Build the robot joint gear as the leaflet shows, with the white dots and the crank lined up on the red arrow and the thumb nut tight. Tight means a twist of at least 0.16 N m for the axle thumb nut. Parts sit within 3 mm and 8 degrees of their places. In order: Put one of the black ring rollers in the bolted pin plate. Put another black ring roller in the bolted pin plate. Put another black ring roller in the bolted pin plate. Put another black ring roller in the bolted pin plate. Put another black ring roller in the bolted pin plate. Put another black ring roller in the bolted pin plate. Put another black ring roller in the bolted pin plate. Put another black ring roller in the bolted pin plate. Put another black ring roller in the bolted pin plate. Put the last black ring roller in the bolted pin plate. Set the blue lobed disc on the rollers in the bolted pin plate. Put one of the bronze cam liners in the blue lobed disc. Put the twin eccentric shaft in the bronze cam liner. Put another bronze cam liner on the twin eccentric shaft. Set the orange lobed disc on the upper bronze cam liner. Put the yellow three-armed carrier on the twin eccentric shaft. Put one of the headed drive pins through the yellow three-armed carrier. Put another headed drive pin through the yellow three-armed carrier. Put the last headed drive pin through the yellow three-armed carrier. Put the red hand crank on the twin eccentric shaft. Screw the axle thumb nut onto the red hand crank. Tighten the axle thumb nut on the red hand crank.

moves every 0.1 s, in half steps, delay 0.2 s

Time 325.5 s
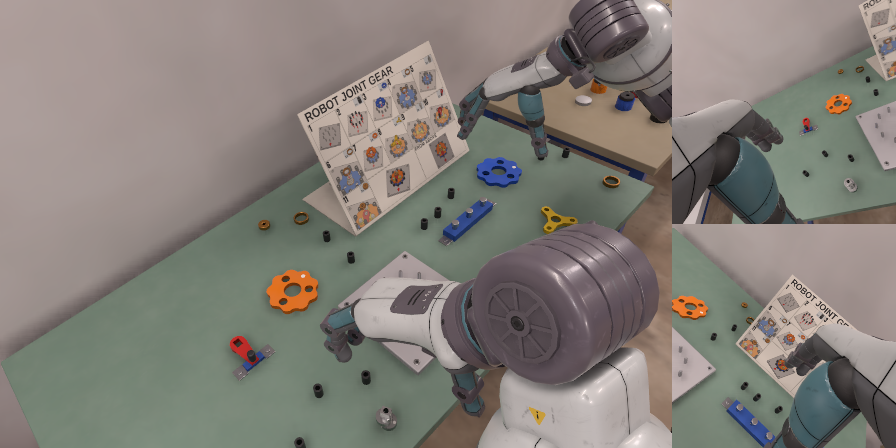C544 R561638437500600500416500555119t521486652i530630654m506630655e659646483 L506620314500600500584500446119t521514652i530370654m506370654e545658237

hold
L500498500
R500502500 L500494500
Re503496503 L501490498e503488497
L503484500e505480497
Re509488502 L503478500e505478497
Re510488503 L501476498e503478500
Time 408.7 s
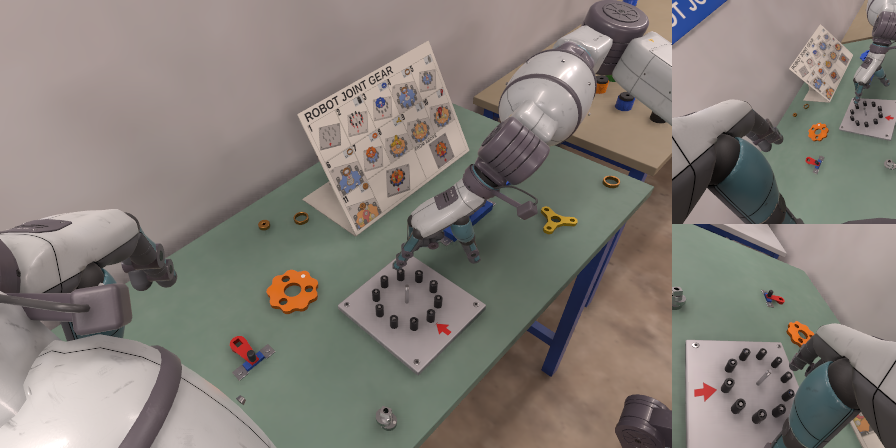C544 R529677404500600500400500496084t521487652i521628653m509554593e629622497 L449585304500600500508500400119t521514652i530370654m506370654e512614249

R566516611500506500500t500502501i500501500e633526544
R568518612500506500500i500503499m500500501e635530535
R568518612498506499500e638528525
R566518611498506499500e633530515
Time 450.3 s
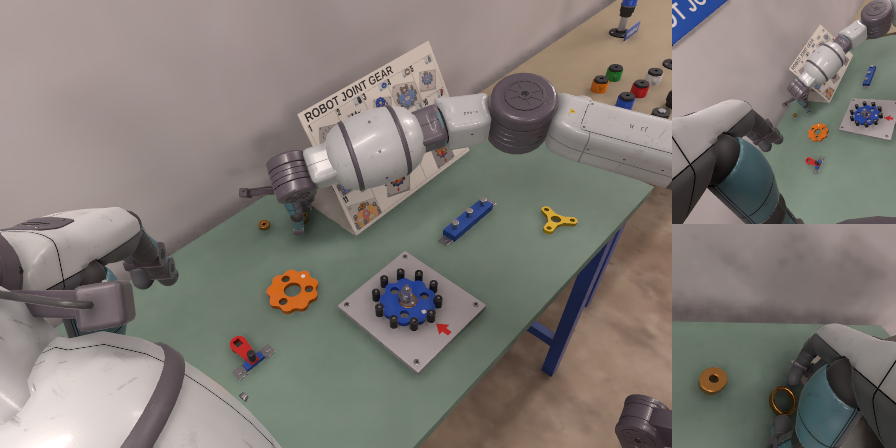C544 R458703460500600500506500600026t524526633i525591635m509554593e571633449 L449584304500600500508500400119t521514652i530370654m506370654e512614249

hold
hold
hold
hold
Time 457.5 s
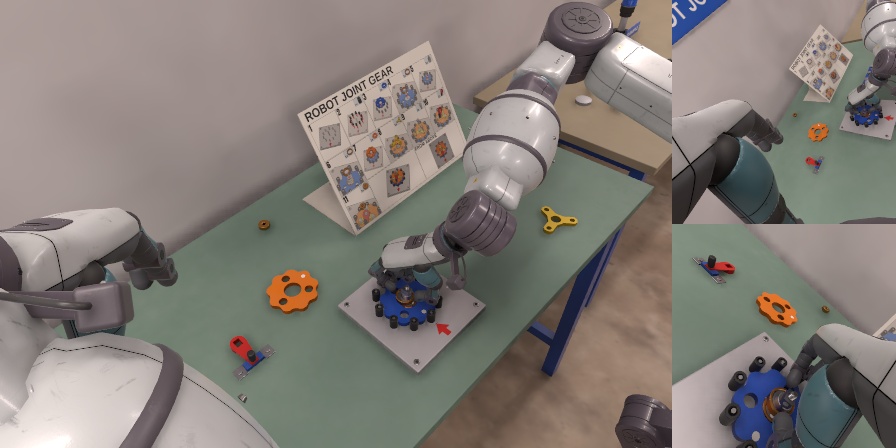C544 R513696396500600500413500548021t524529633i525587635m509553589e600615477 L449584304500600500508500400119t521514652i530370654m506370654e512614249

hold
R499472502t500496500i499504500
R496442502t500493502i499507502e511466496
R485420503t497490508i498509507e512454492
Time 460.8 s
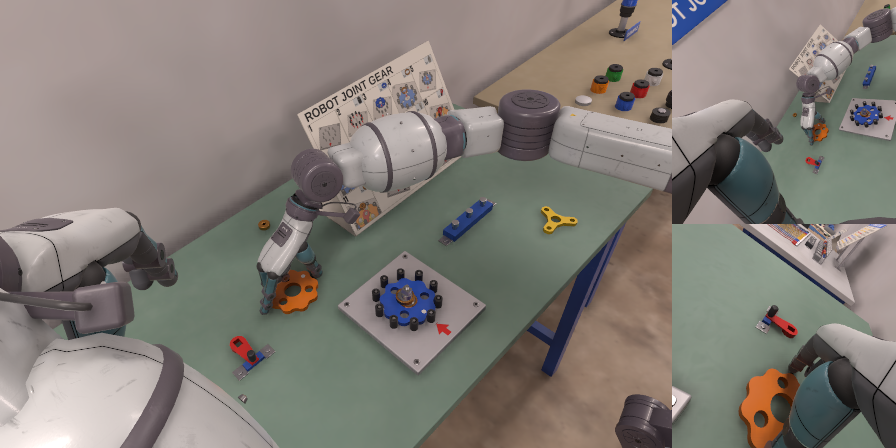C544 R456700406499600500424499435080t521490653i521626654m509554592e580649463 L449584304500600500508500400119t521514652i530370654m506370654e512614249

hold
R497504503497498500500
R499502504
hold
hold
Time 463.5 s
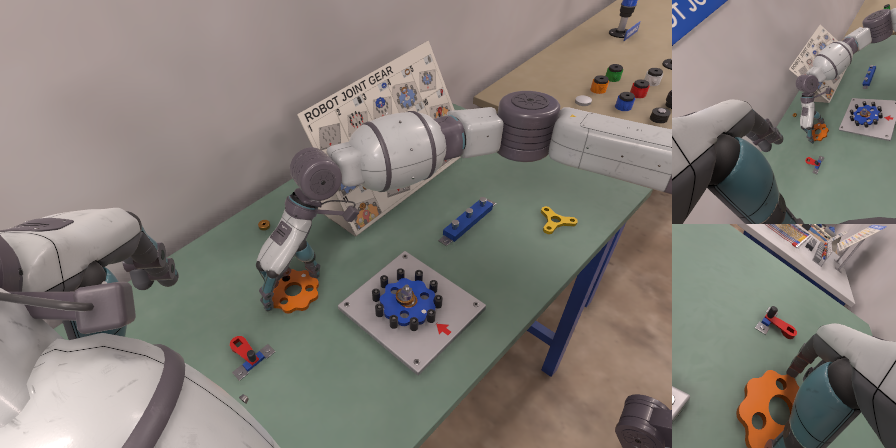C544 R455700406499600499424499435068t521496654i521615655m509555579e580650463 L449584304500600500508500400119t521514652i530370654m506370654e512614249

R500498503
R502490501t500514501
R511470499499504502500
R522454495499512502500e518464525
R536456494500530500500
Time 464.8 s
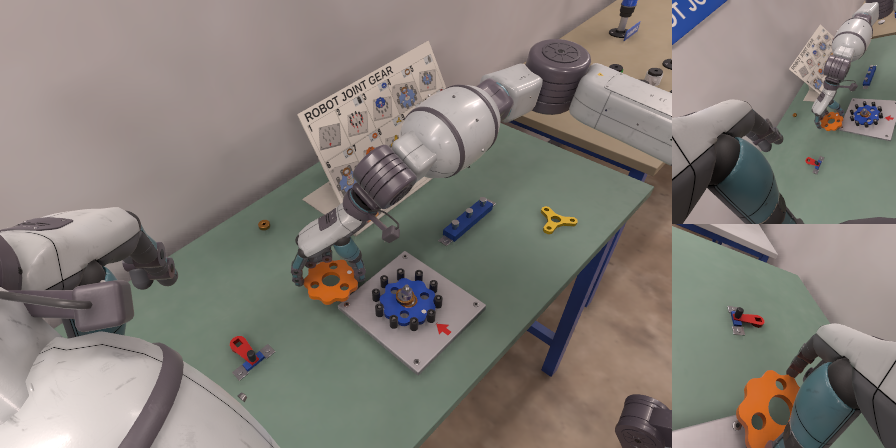C544 R479687402498600499400498507069t521497653i521615655m509556578e595629477 L449584304500600500508500400119t521514652i530370654m506370654e512614249

R575480485501572498500e485456477
R574474484501572498500e480456470
R577480483501572496500e473466464
R573478485501572496500e468466457
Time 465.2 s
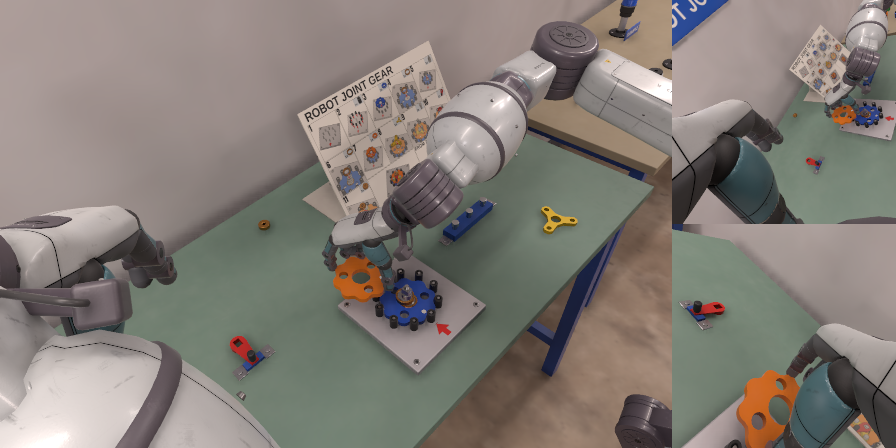C544 R495683399497600500417498556069t521497653i521615655m509556578e594621474 L449585304500600500508500400119t521514652i530370654m506370654e512614249

R567484486502572494500e470448451
R556490487504562495500e475428445
R540516489502538494500e482454462
R522538495501514496500
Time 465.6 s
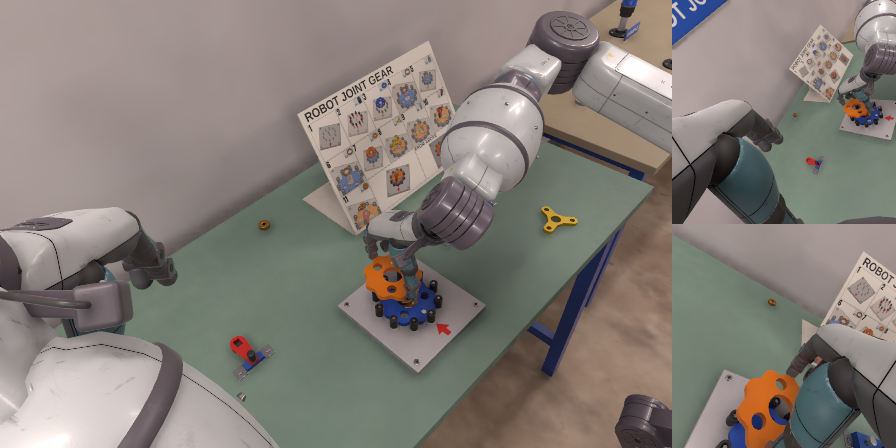C544 R509680397497600500453498589069t521497653i521615655m509556578e589611466 L449585304500600500508500400119t521514652i530370654m506370654e511615249

R508552499
R502546501501500496500
R500524500
hold
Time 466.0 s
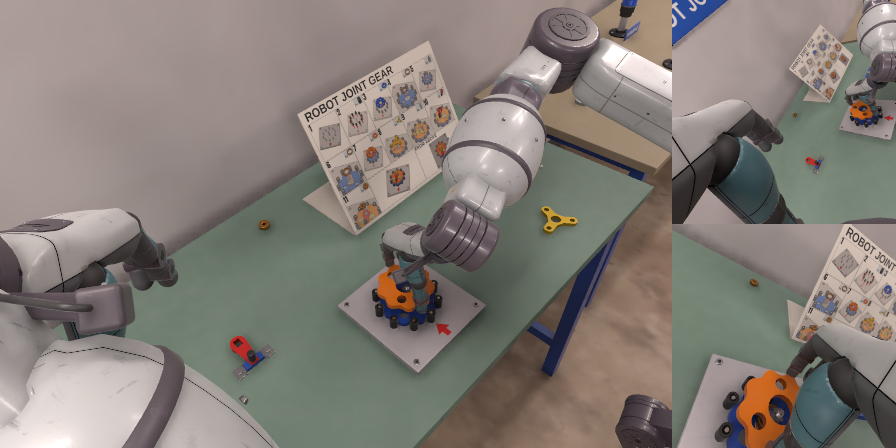C544 R512689396499600501459499591069t521497653i521615655m509556578e587613464 L449585304500600500508500400119t521514652i530370654m506370654e512614249

R501498498
hold
hold
R501500498497502500500
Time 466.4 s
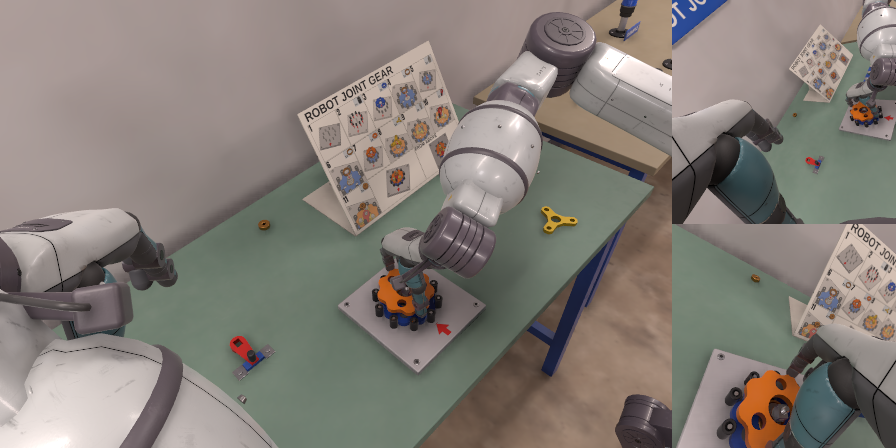C544 R512689396500600501459499591069t521497653i521615655m509556578e587613464 L449584304500600500508500400119t521514652i530370654m506370654e512614249

R503500497496502502500
R501500498
R500502500499500502500
R500504500
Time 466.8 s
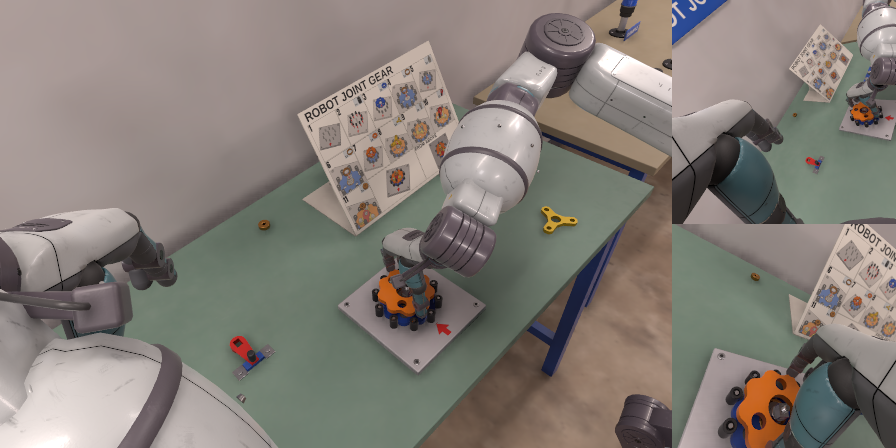C544 R513690396499600500460500592069t521497653i521615655m509556578e587614465 L449585304500600500508500400119t521514652i530370654m506370654e512614249

R500508500
R500508500
R500506500
R500502500
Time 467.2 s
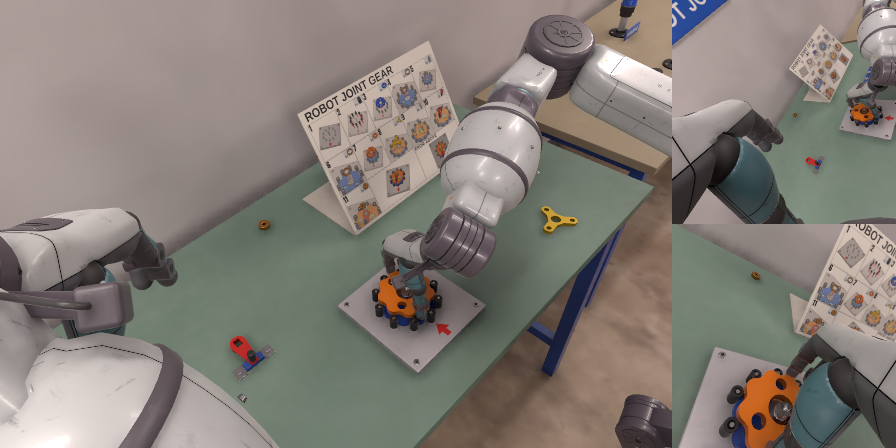C544 R513691396499600499460500592069t521497653i521615655m509556578e587615465 L449585304500600500508500400119t521514652i530370654m506370654e512614249

hold
hold
R500506500
R500512500e498502499
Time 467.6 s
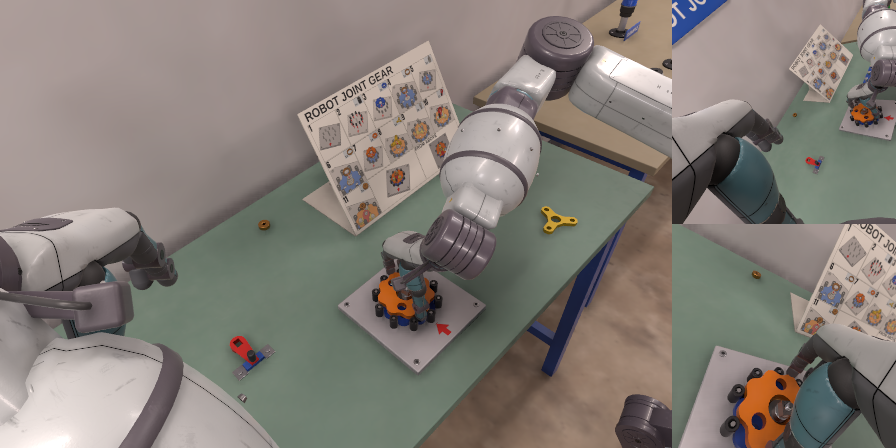C544 R513692396499600499460500592069t521497653i521615655m509556578e587615465 L449584304500600500508500400119t521514652i530370654m506370654e512614249

R500510500e498502499
R500504500t502513502e500500500
Re500500500
hold
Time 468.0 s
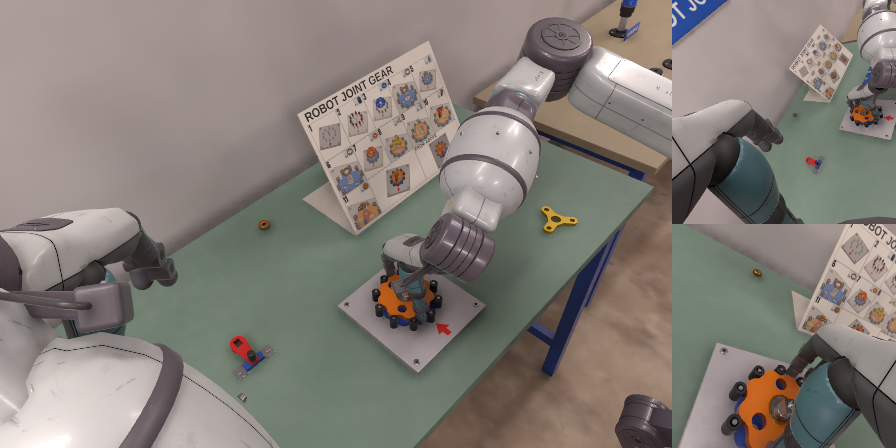C544 R513694396499600499460500592069t521497653i521615655m509556578e586616465 L449585304500600500508500400119t521514652i530370654m506370654e512614249

hold
Rt501511502i500490501
Rt500504500i500496500
Rt500499500i500501500
hold
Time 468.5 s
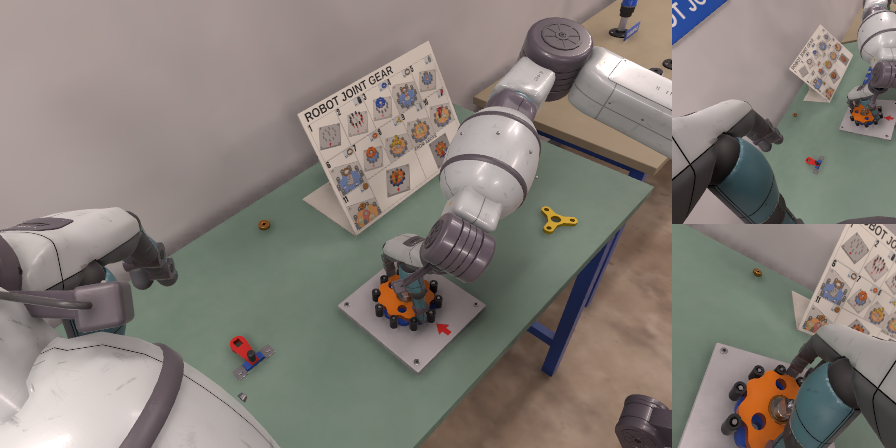C544 R513694396499600499460500592069t521496654i521615655m509556578e587616465 L449584304500600500508500400119t521514652i530370654m506370654e512614249

Rt500499500i500501500
Rt500499500
Rt501497500i500503500
Rt501493499i500507500m500499504
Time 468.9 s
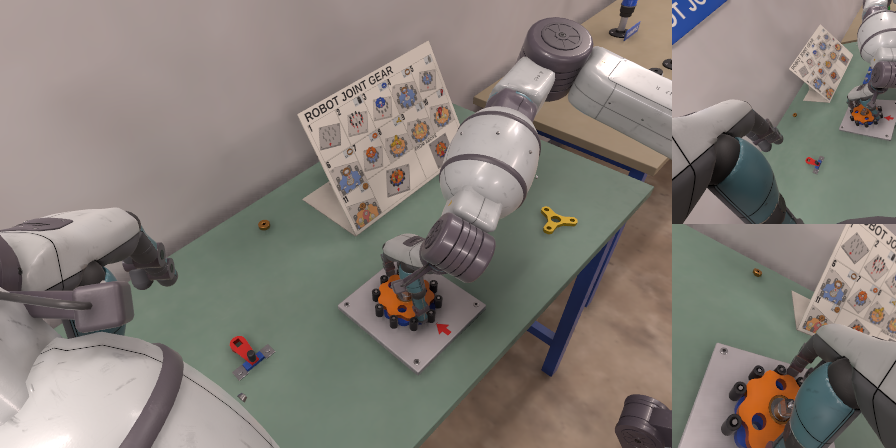C544 R513694396499600499460500592072t520495653i521617654m509556578e586616465 L449584304500600500508500400119t521514652i530370654m506370654e512614249

Rt501493499i500508500m500498509
Rt502494498i500504500m500498509
Rm500499509
Rm500500506
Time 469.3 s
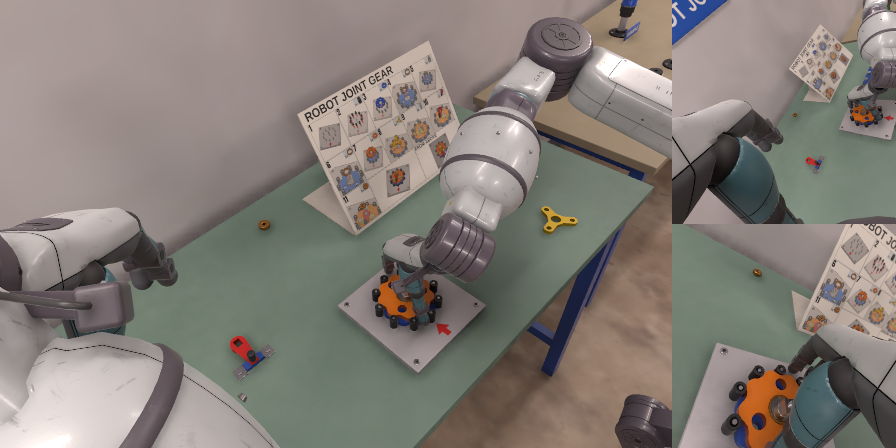C544 R513694396499600499460500592083t521487652i521625654m509554586e586616465 L449584304500600500508500400119t521514652i530370654m506370654e512614249

hold
Rt502500501
Rt503501501m500500501
R500496500t500505502i500498500
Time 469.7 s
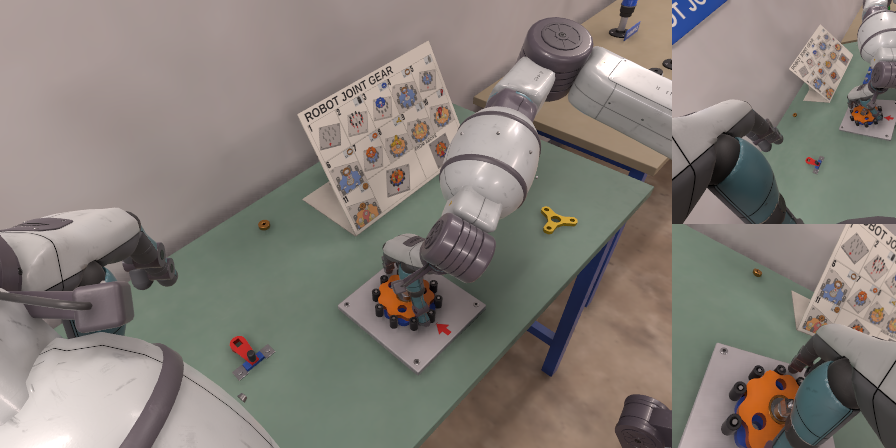C544 R513694396499600499460500592083t522486651i521625654m509554592e586616465 L449584304500600500508500400119t521514652i530370654m506370654e512614249

R506470502t499509501i500494500
R515448510500496500500t499512501i500491500e526452509
R536458522500472500500t500511500i500490500e559446539
R558484533500444500500t500510500i500490500e592474577
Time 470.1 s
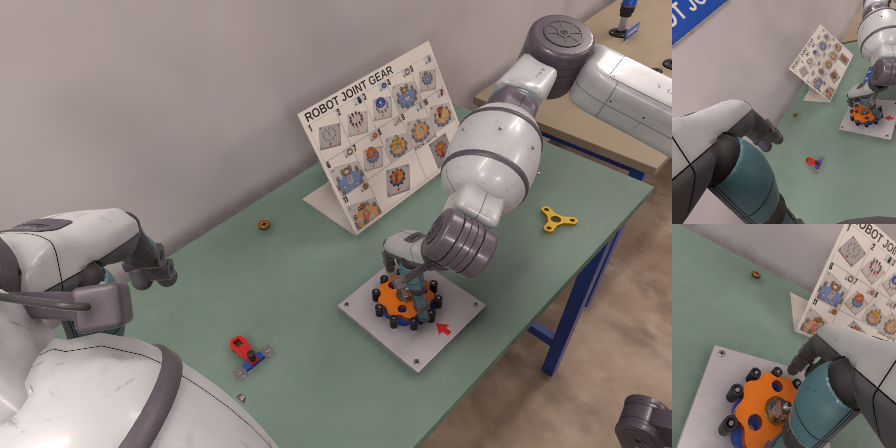C544 R514688397499600499459500591071t522495653i521618655m509554593e589612466 L449585304500600500508500400119t521514652i530370654m506370654e512614249

R575504547498430499500t500510500i500490500e618504602
R583510554498426499500t500511500i500490495e639518609
R584510555498426499500t500510497i501490490e652530605
R584510552498426499500t501510490i502490485e665538596
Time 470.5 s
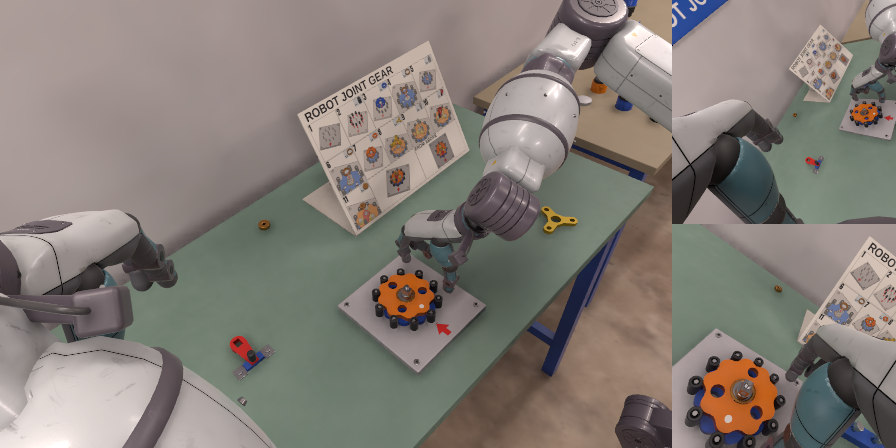C544 R528687405499600500423499563051t522507653i521604654m509554593e611609484 L449584304500600500508500400119t521514652i530370654m506370654e512614249

R585510551497426497500t502511484i503491486e673542583
R587510552497426497500t502509483i502491491e678548568
R586510554497428497500t501507489i502491496e676544551
R584510555497434497500t500505495i500498499e665544534
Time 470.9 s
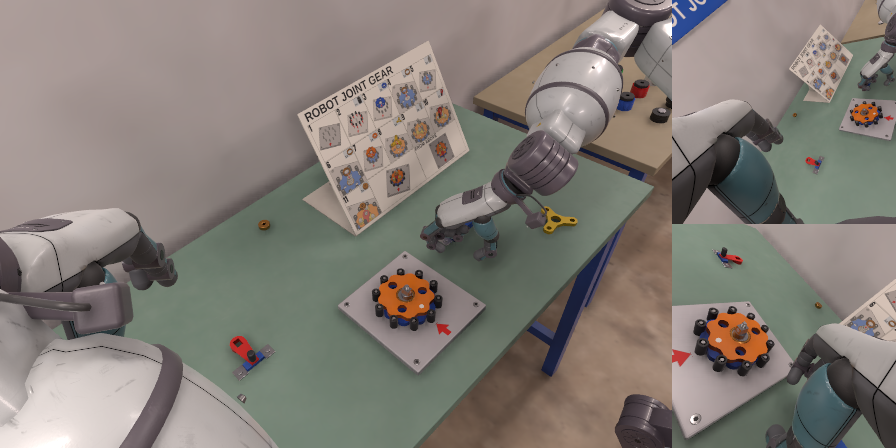C544 R545689416500600500401500515030t524522638i524591636m509554593e646617501 L449584304500600500508500400119t521514652i530370654m506370654e512614249

R595512561497452500500i500497500e671546521
R610512569497472500500i500498500e681552508
R619514573497484497500t500501500e681554493
R619512573497488497500t500504500e681556477
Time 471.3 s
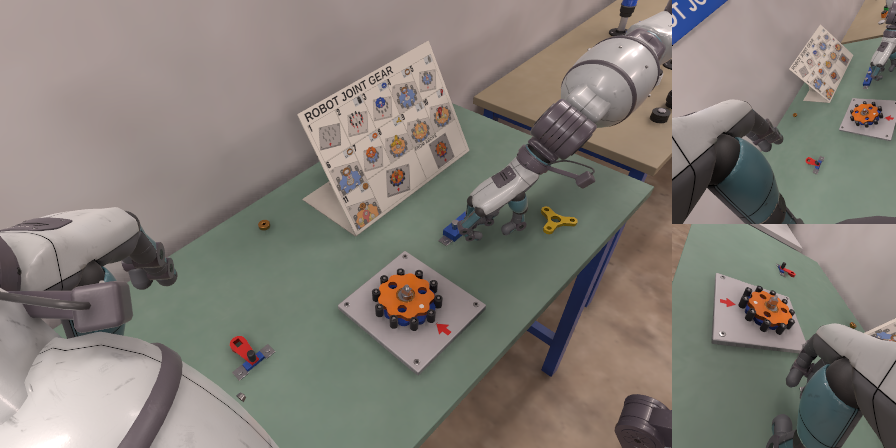C544 R565691429500600500402500479023t524527633i525586636m509554593e682626506 L449585304500600500508500400119t521514652i530370654m506370654e511614249

R617514572498490499500t500502500i500498499e678562462
R616514574500490497500t501500500i500500499
R596524560500490497500t500502500
R567540541i500499500
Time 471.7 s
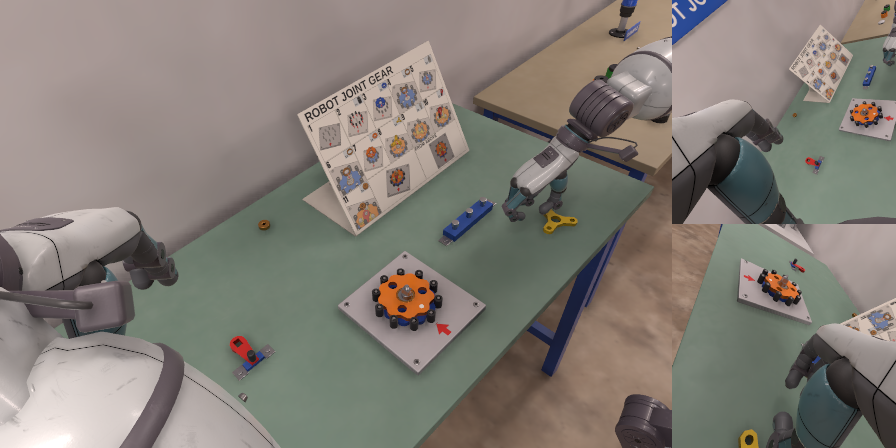C544 R590693445500600500404500471019t524529633i526584635m509554593e719639499 L449584304500600500508500400119t521514652i530370654m506370654e512614249

R534536521500496497500t500505499i500495499m500500497
R511518509t500501500i500500501m500500501
R500504503500500497500m500500501
hold
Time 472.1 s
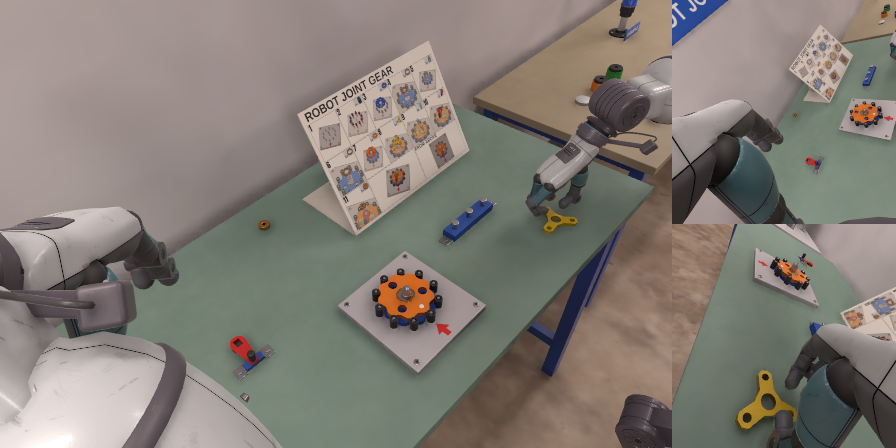C544 R599699451500600500405500468015t524532633i526582634m509554591e732645493 L449584304500600500508500400119t521514652i530370654m506370654e512614249

hold
hold
R502508504502500501500
R502518507
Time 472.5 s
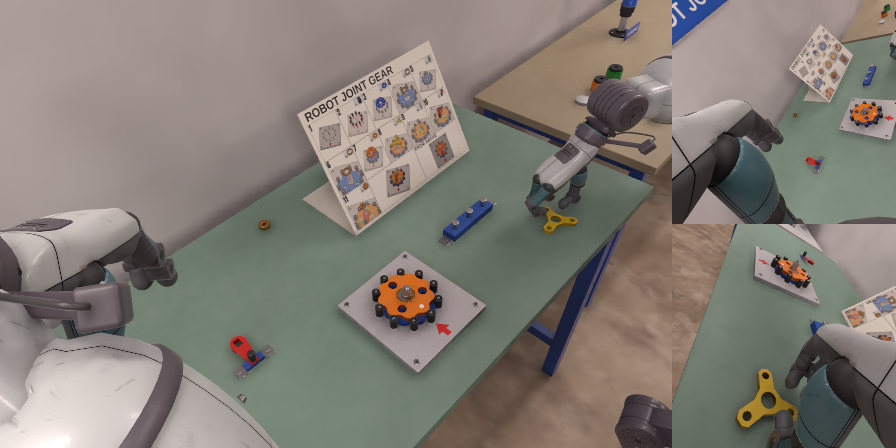C544 R599699451501600500405501468017t524531633i525584636m509554593e732645493 L449584304500600500508500400119t521514652i530370654m506370654e512614249

R503524505
R502522504
R502514501
R500506500
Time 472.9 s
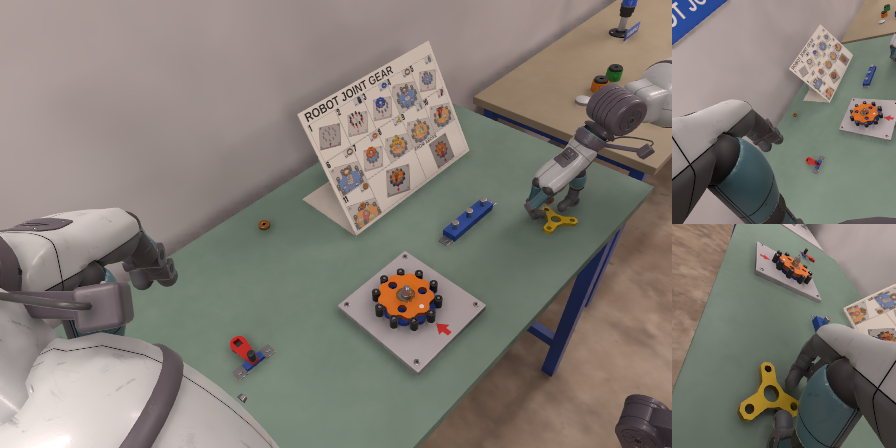C544 R599703452501600500405501468017t524531633i525584636m509554593e733646493 L449584304500600500508500400119t521514652i530370654m506370654e512614249

hold
hold
Rt500504500i500496500
Rt500507500i501493500
Rt500510500i501495500
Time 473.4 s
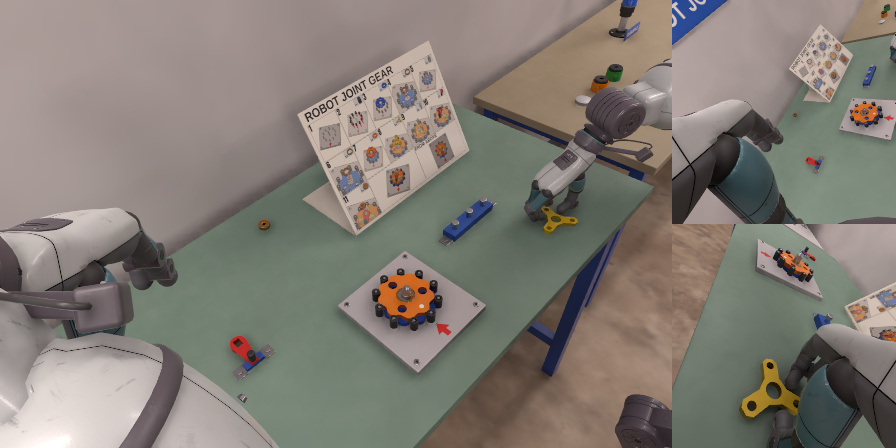C544 R599704452500600500405500468016t524532633i525584636m509554593e733646493 L449584304500600500508500400119t521514652i530370654m506370654e512614249

Rt500508500i501495500
Rt500497499i500498499
Rt501502497i501491496m500500498
Rt502510493i503485492m500499496
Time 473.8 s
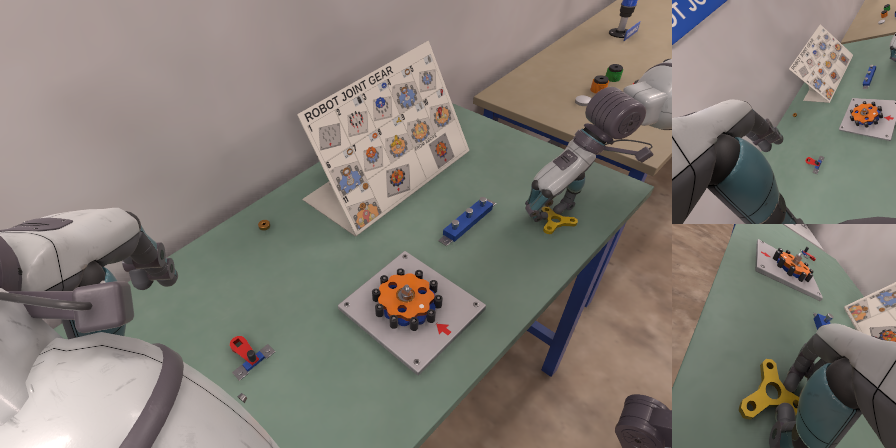C544 R599704452500600500405500468006t524540634i526578636m509554593e733646493 L449584304500600500508500400119t521514652i530370654m506370654e512614249

Rt502517491i504482490
Rt502517492m500500496
Rt502518492i502482491m500500496
Rt502514495i499485493m500500496
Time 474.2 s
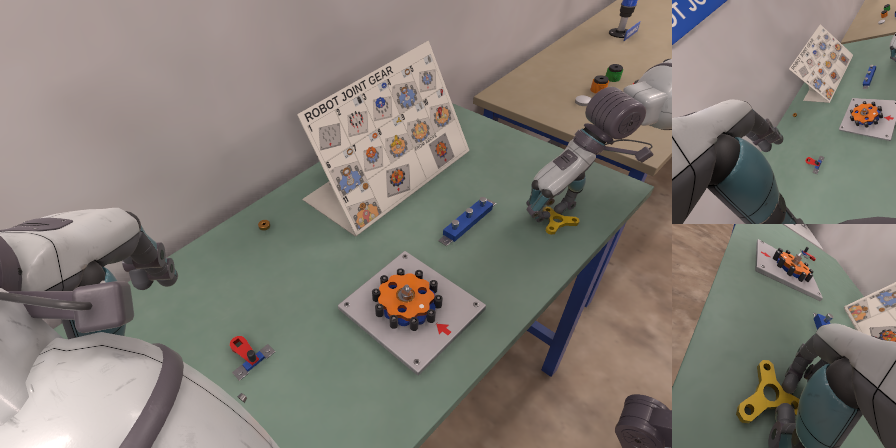C544 R599704452500600500405500468004t524539632i531574634m509553589e733646493 L449584304500600500508500400119t521514652i530370654m506370654e512614249

Rt502512495i498487494m500500496
Rt502513495i498486493m500500496
Rt503513494m499499507
Rm500501510
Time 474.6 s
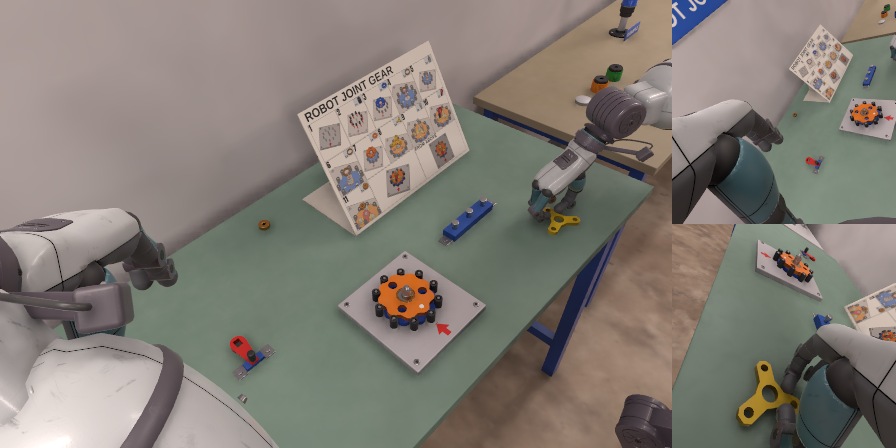C544 R599704452500600500405500468004t523539632i528574635m509554583e733646493 L449584304500600500508500400119t521514652i530370654m506370654e512614249

Rt503514494m500502510
Rm500503511
hold
Rt502514494m499500507
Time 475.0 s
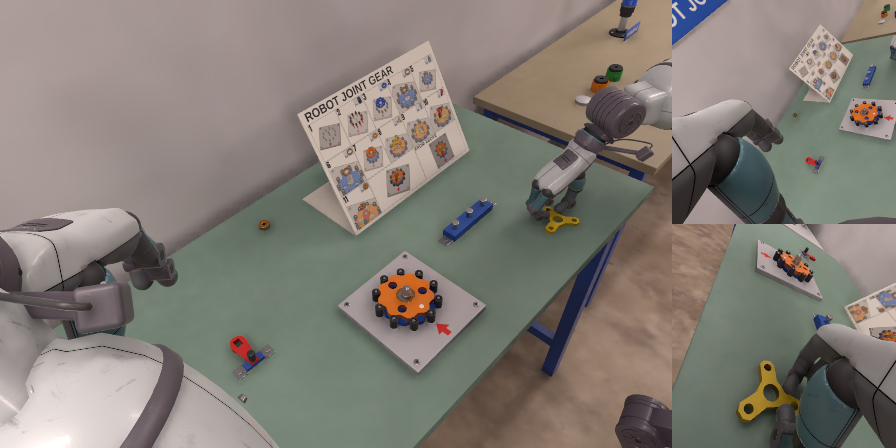C544 R599704452500600500405501468005t523539633i527574636m508555595e733646493 L449584304500600500508500400119t521514652i530370654m506370654e512614249

Ri503485492m500499506
Rm500499506
hold
hold
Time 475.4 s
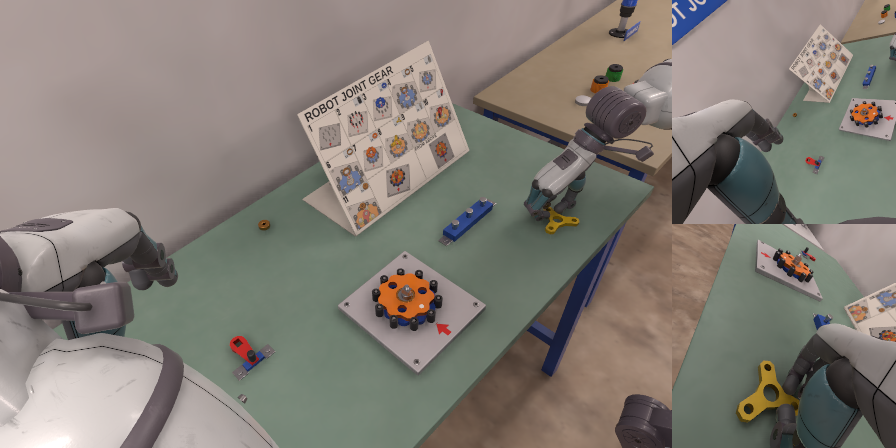C544 R599704452501600500405501468005t523539633i527574636m508554605e733646493 L449584304500600500508500400119t521514652i530370654m506370654e512614249

Rm500494501
Rm500494501
Rm500495502
Rm500498504
Rm500499505
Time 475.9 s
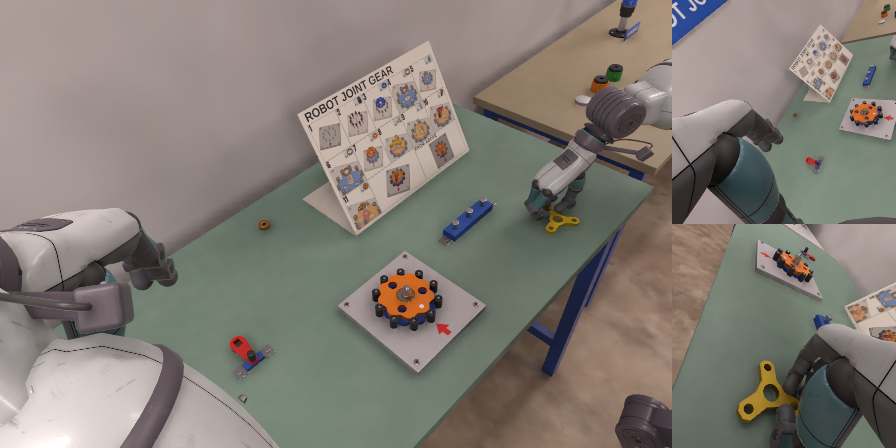C544 R599704452501600500405501468002t524539633i527574636m508549607e733646493 L449584304500600500508500400119t521514652i530370654m506370654e512614249

Rm500499505
hold
hold
hold
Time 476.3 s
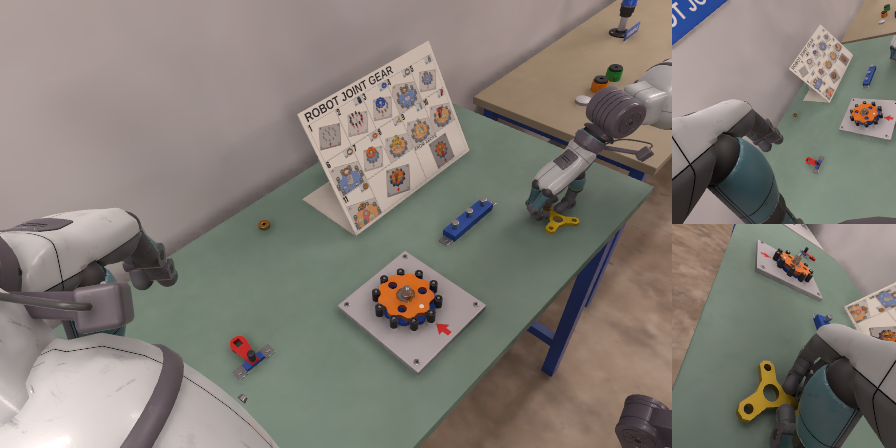C544 R599704452501600500405501468001t524539633i527574636m508547614e733646493 L449584304500600500508500400119t521514652i530370654m506370654e512614249

Rm500499505
hold
Rm500500506
Rm499500506
Rm499501506
Rm499501506
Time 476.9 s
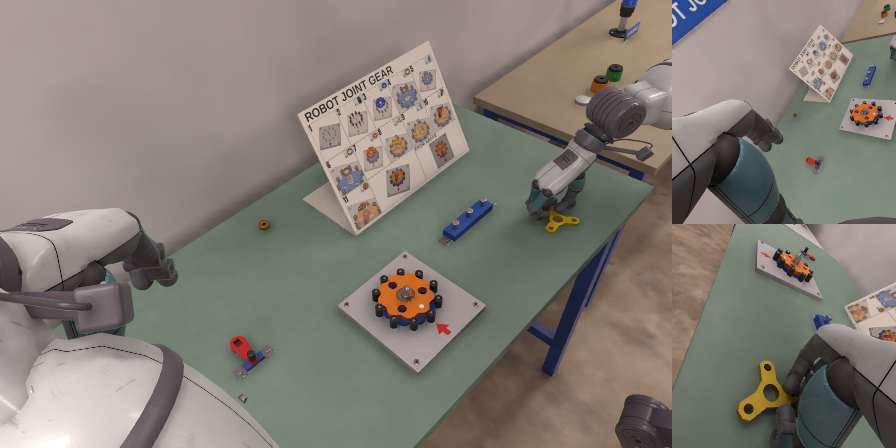C544 R599704452500600500405500468001t524539633i527574636m507545622e733646493 L449584304500600500508500400119t521514652i530370654m506370654e512614249

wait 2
Rm500504508
Rm500506509
Rm500508510
Rm500511511
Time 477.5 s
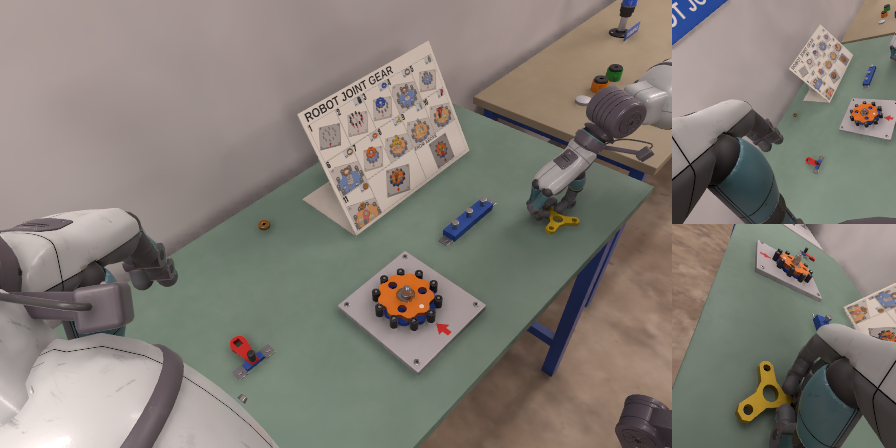C544 R599703452500600501405500468000t524538633i527573636m507544625e733646493 L449584304500600500508500400119t521514652i530370654m506370654e512614249

R498504499m499513512
R485484490498498499500m499513512
R466464479498494499500
R428462461500490500500m500494495
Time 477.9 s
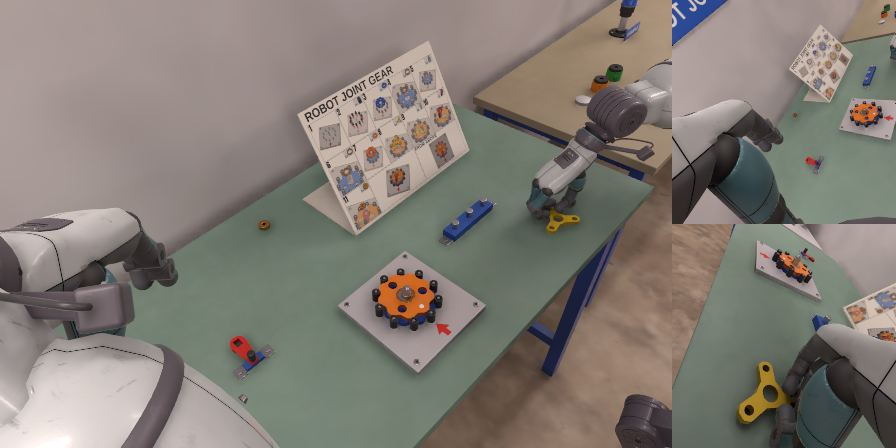C544 R599703452500600501405500468002t524539633i527574636m507550631e732645493 L449584304500600500508500400119t521514652i530370654m506370654e512614249

R401470443500488500500m501489490e361442556 Le499500502
R385476432500486500500m500488489e336434553
R380474431500484500500m499493494e329438539
R380476428500484500500m500498500e328444525
